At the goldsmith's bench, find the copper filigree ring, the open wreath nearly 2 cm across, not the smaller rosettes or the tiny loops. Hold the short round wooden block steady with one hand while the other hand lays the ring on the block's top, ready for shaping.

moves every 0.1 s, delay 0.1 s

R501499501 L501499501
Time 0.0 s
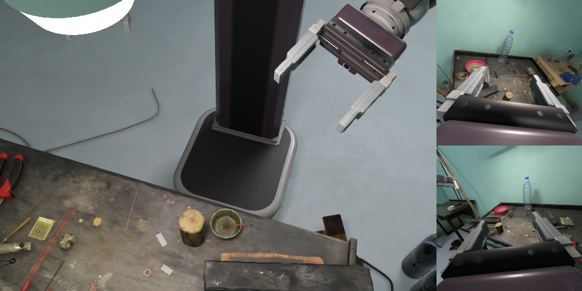C556 R440626396519507402402497481094e388567447 L523603335431529433428482567094e560520393

R501500500500500501500
R501505499502499503500
R500513498505498507500
R500522497508496511500
R499531496512495516500
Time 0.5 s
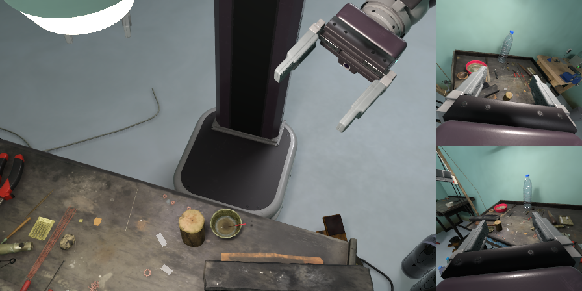C556 R440628395520511403402493479094e388567445 L523603335431529433428482567094e560520393

R497539496515493521500
R494545497518490525500
R490549498520488528500
R485550499522487531500
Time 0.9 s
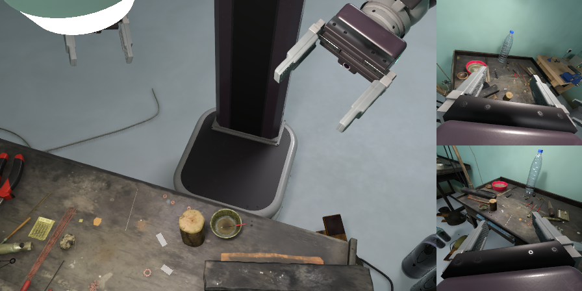C556 R437647393523540411413468463094e392564432 L523603335431529433428483567094e560520393

R481549500524485533500
R477546501525483534500
R475540500526481534500
R474532498526481532500
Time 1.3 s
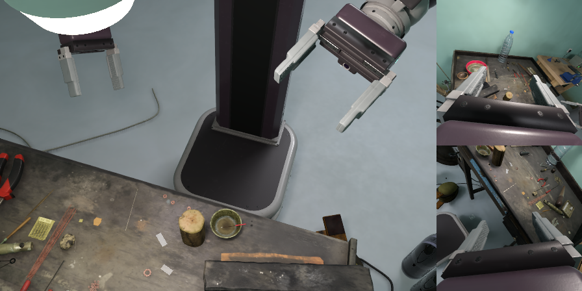C556 R429668393513575435446451432094e403560414 L523603335431530433428483567094e560520393

R478522494526481529500
R485513490526482526500
R492504484524484522500
R493499474519489518500
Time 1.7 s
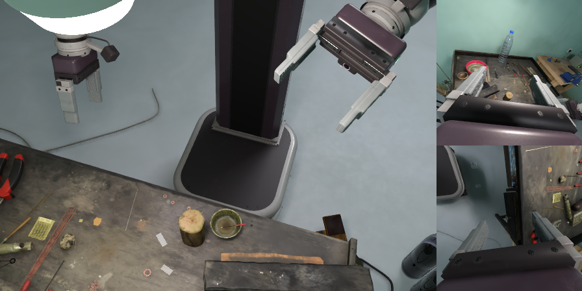C556 R420677389492594467486466407094e421554397 L523603335431530433428483567094e560520393

R490497463513496512500
R493499454507504504500
R505500448502510495500 L499499501
R522500443498514486500
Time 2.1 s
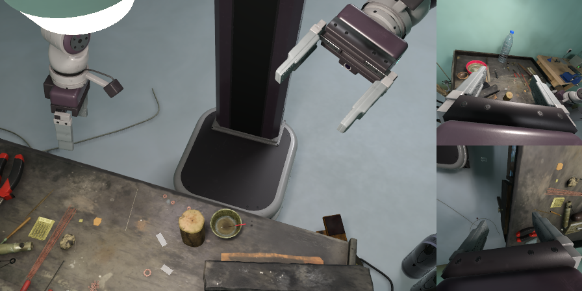C556 R418677375481596482494480402094e431552390 L524603335431529433428482567094e560520393

R537498440493516480500
R544496442489519477500e520520514
R552494441486523473500e518521509 L501499502e500499497
R555493435482527469500e510516502 Le500501500
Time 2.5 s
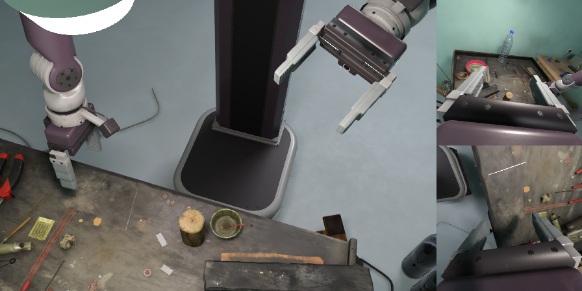C556 R428677354497598480470480407094e439556390 L523603335431529434428482567094e560520393

R544492445484526472500
R533489456486523475500
R528485460486520477500
R523483465487518479500
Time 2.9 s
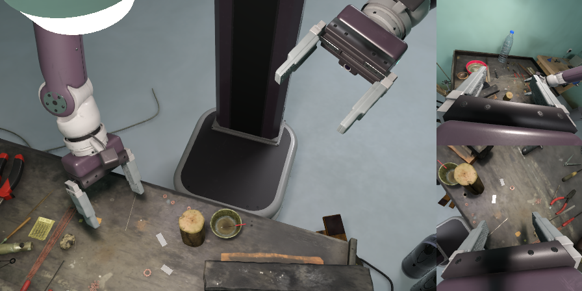C556 R450673328525584453428483432094e445565390 L524603335431530434428482567094e560520393

R518482470488516481500
R514482475489513483500
R510483479490511486500
R506486484492509490500
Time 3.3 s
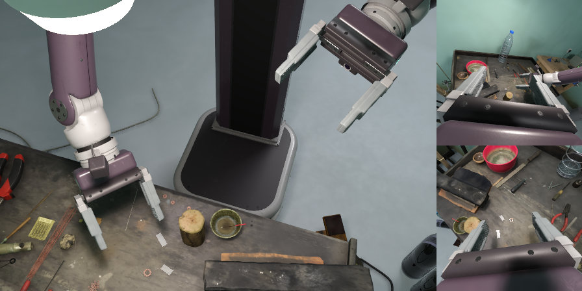C556 R458665315533567434413495451094e448570392 L524603335431529433428482567094e560520393

R503490490495506493500
R502493495497503495500
hold
hold
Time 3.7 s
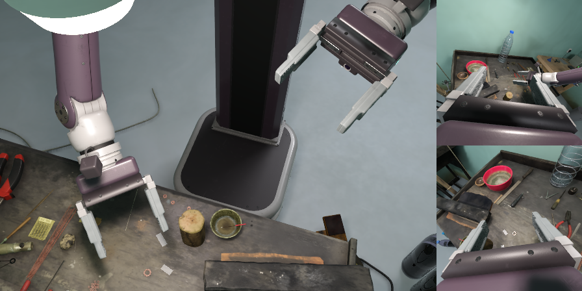C556 R460662310534560427409500458094e448571392 L524603335431529434428482567094e560520393

hold
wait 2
R500499503
hold
R499498502
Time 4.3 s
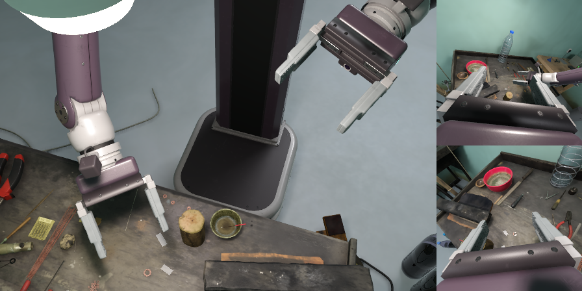C556 R460662311534559427409500458094e448571392 L524603335431529434428482567094e560520393

hold
hold
R500499501500501500460 L493508501500502498486
R500499501500501500460 L486518500501504496500
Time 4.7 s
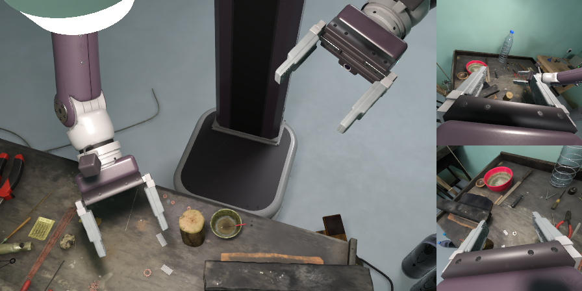C556 R460662311534559427409500458094e448570392 L523603335431530434428483567094e559521392

R500499501499500500460 L479530498501506494500
L474537497501507492500
L471542497502508492500
L471542498502508491500
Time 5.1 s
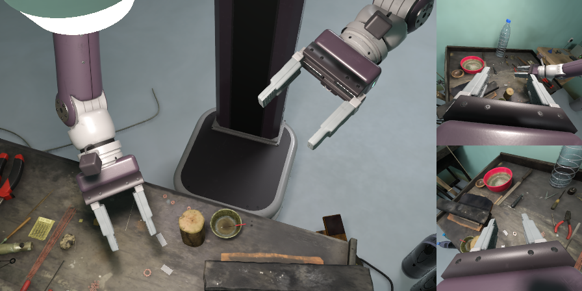C556 R460662311533559427409500458052e448571393 L516615334429536440432487572080e556527386

L472542498502508491500
L472542498502508491500
L472543498502508491500
L472542497502508491500
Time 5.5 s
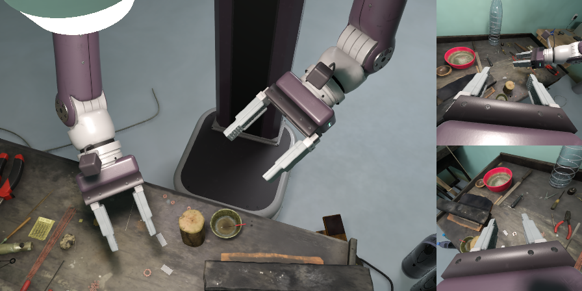C556 R460661311533559426409500458052e448570393 L502635331427547451441493581080e545542376

L472542497502508491500
L473541497501507491500
L477536498501506492500
L481530499501506493500
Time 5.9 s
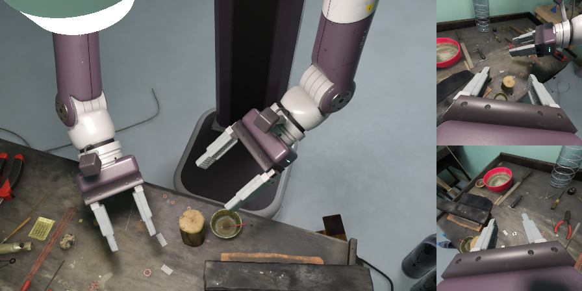C556 R459662311533559426409500458052e448570393 L490653329428557460450498587080e536555371

L486522499501505495500
L490515499501503496500
L495507500
L498502501
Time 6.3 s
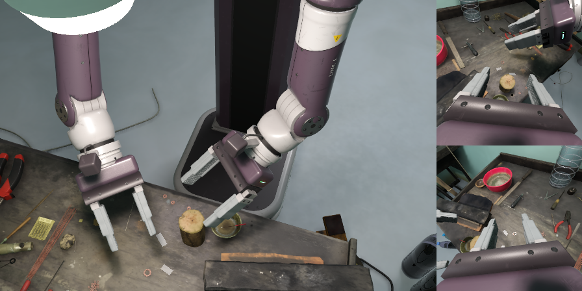C556 R460662311533559427409500458052e448570393 L485662328430563466456500590080e532560370

hold
hold
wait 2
R501499500 L500498502
hold
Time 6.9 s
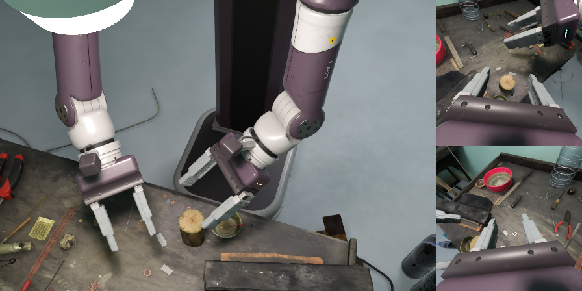C556 R460662311534559427409500458052e448571393 L484662329430563466456500590080e532560370

hold
L501499501
hold
hold
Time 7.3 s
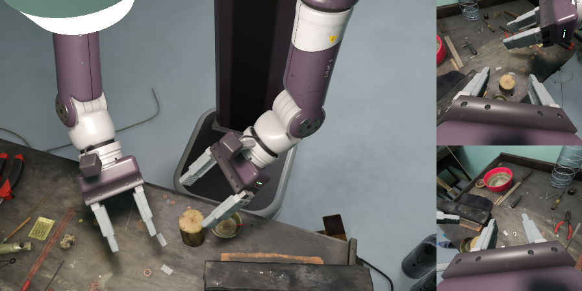C556 R460662311534559427409500458052e448571392 L485662329430563466456500590080e532560370

R500501501 L500501501
R500508501e500509499 L500508501e500510499
R500516501e500517499 L500516501e499517498
R500521501e500522500 L500521501e499522498
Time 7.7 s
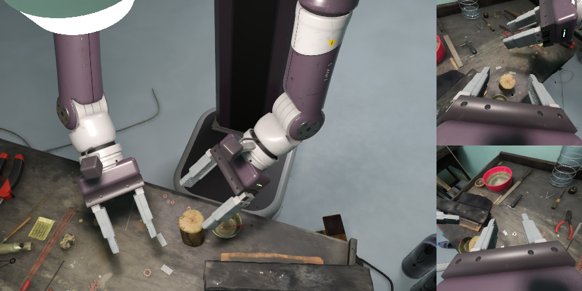C556 R460665311534559427409500458052e448574392 L485666329430563466456500590080e532564370

R500519501e500521500 L500519501e500521500
R500513502e500516500 L500513501e500516501
Le500507500
hold
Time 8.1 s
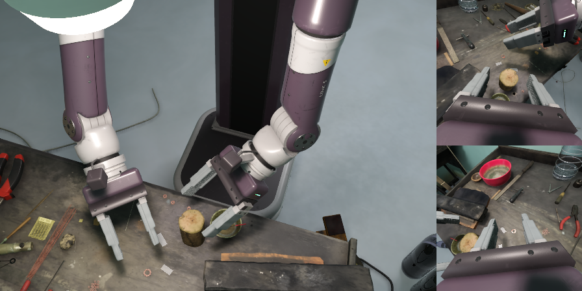C556 R460671311534559427409500458052e448580392 L485672329430563466456500590080e532570370

hold
Re500502499 L500500501e500502500
Le499502500
hold
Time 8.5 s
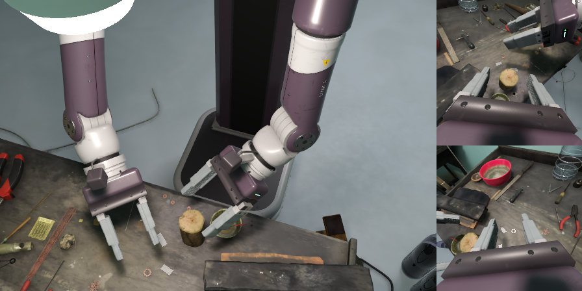C556 R460671311534559427409500458052e448580393 L485672329430563466456500590080e532570370

hold
R502507498500500500478 L499499501
R502516495 L498499501
R503527493 L496500500
R503533493500500500500 L495500499
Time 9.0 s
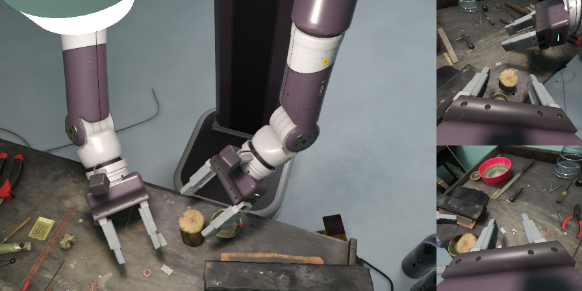C556 R460675310534559427409500458052e449584392 L484672329430563466456500590080e532570370

R502533495 L495500499
R501527498 L496499500
R500520500 L497499501
R500514501
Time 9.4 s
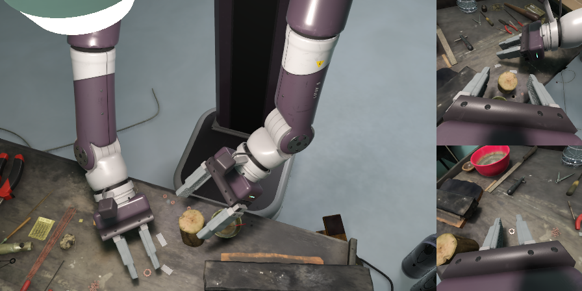C556 R461689307534559427409500458030e449601391 L482672328430563466456500590080e530570370

R500507501 L499499501
hold
R500499501
hold
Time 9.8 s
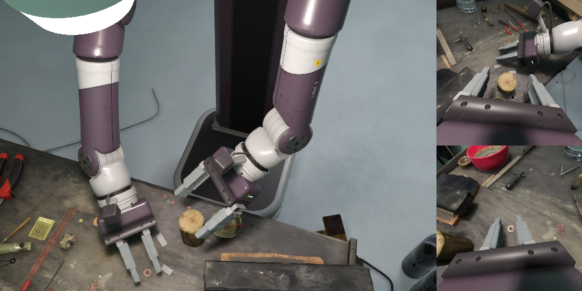C556 R461692307534559427409500458030e450603392 L481672328430563466456500590080e530570370

R500499501500500500497
R500500501500500500496
R500501502
R500501501500500500497
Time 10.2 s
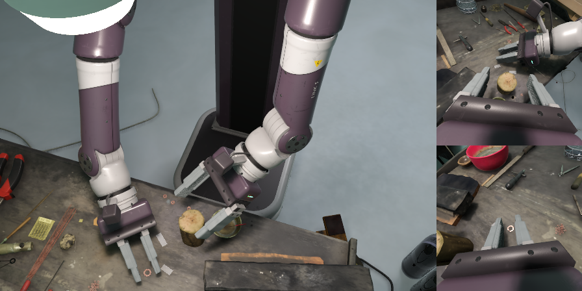C556 R461692307534559427409500458026e450604392 L482672328430563466456500590080e530570370

hold
R500500501
R500501502
R500501502
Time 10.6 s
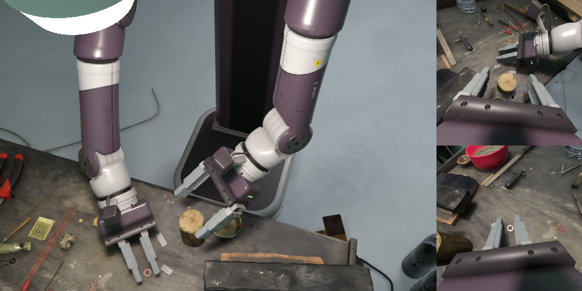C556 R461693307534559427409500458023e449604392 L482672328430563466456500590080e530570370

R500501501
hold
R500499501
hold
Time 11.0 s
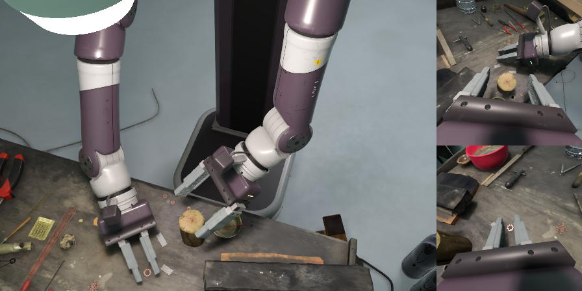C556 R461693307534559427409500458023e449605392 L482672328430563466456500590080e530570370

hold
hold
hold
hold
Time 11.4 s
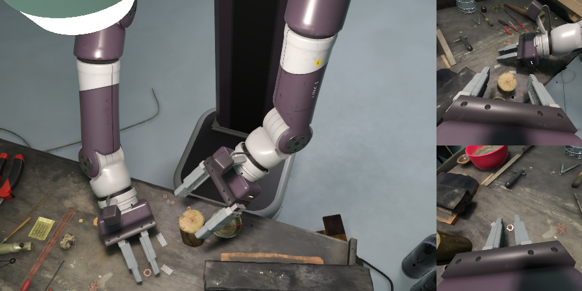C556 R461693307534559427409500458023e449605392 L482672328430563466456500590080e530570370

hold
R501499500
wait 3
R500499501500500500497
R500499501500500500496
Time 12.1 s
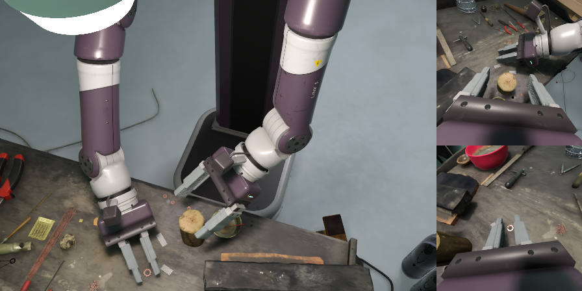C556 R461693307534559427409500458023e450605392 L481672328430563466456500590080e530570370

hold
R501499501500500500497
hold
R500499501500500500497
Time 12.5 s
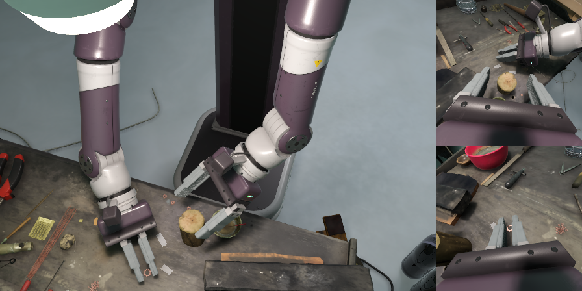C556 R461693307534560427409500458016e450605392 L481672328430563466456500590080e530570370

R500499501
R500499502500500500497
hold
hold
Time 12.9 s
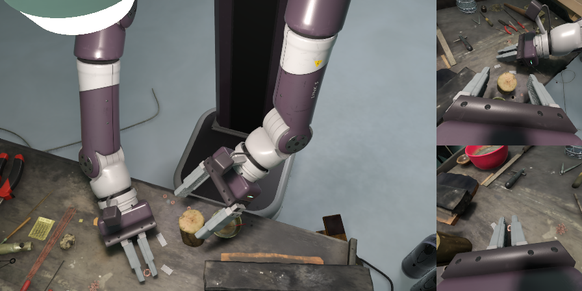C556 R461693307534560427409500458013e450605392 L482672328430563466456500590080e530570370

R500498501500500500496 L500500501
R501492501500500500509 L501504501
R501485501 L501510502
R504477503 L501517502
R507470507 L501522501
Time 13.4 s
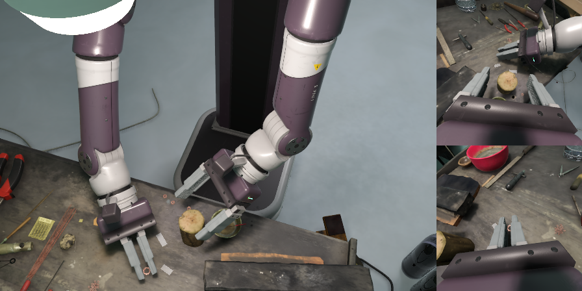C556 R461690307534560427409500458013e450601392 L482674328430563466456500590080e530573370

R515465513500498500500 L500524500
R523465519500496500500 L498523500499500500488
R530471525500494500500 L496520500
R534478528500493499500 L496516499
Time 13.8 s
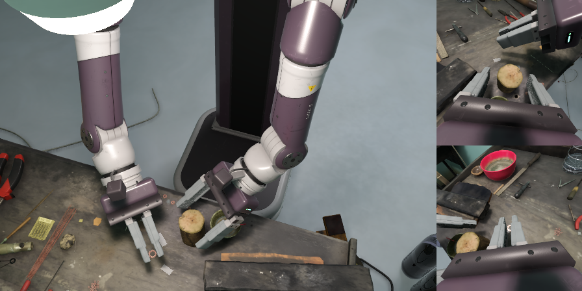C556 R468676313535560428410499456013e454582394 L481685328430563466456500590068e530585369

R532488527500494499500 L496512499
R528496523500494499500 L497508499500499500477
R521502517500495499500 L498504500
R514505512500496500500 L500502501
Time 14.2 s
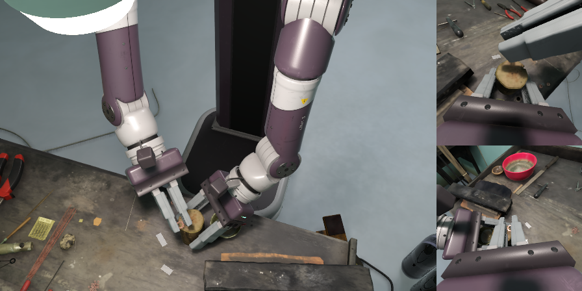C556 R480672323541559431414500449013e459577397 L479690327430562465456500590051e529589369

R507504507500498500500
R502501502
hold
hold
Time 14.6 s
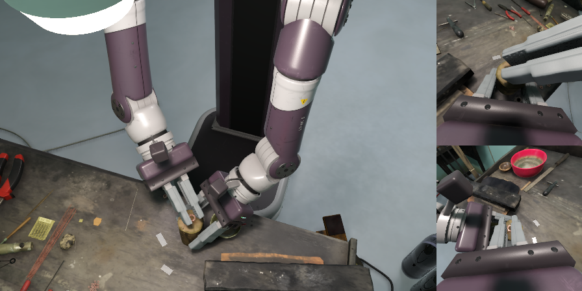C556 R483673325543559432415500447013e459578397 L479690327430562465456500590051e529589369

R500500501
R500501501
R500502501
R500502501
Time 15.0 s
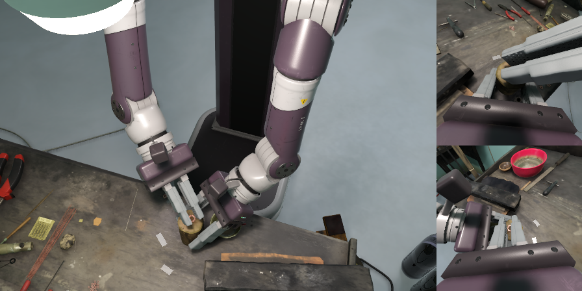C556 R483674325543559432415500447013e459578397 L479690327430562465456500590051e529589369

hold
R500501501
R500502500
R500502500
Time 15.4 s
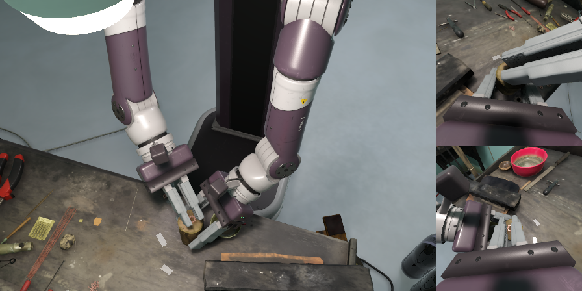C556 R483675325543559432415500447013e459579397 L479690327430562465456500590051e529589369

R500501501
R500501501
R500502501
R500499501 L500499501500500500500
hold
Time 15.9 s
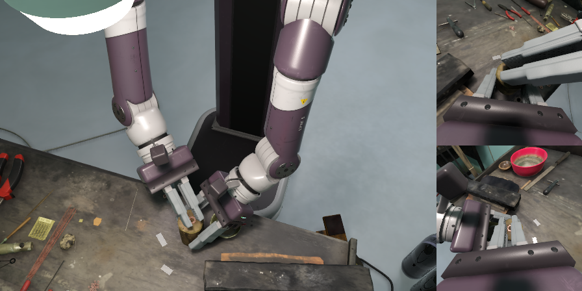C556 R483675325543559432415500447013e459580397 L479690327430562465456500590051e529589369

hold
hold
hold
hold
R500499501500500500510
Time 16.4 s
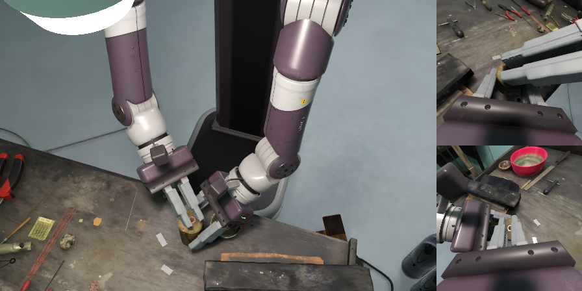C556 R483675325543559432415500447013e459579397 L479690327430562465456500590051e529589369

R500499501500500500508
hold
hold
R500497501
R500493501
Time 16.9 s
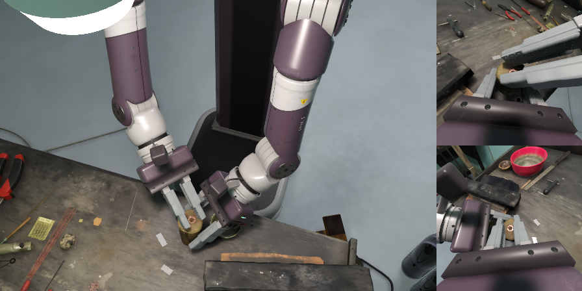C556 R483675325543559432415500447021e459579397 L479690327430562465456500590051e529589369

R499488503
R498484505
R495480508
R492478514
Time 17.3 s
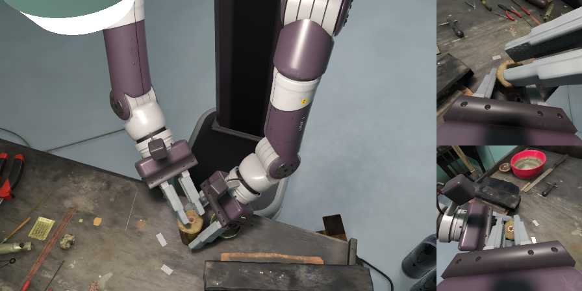C556 R482670326543559432415500447021e459573398 L479690327430562465456500590051e529589369

R490478518
R488480520
R487482521 L500499501500500500521
R486484523
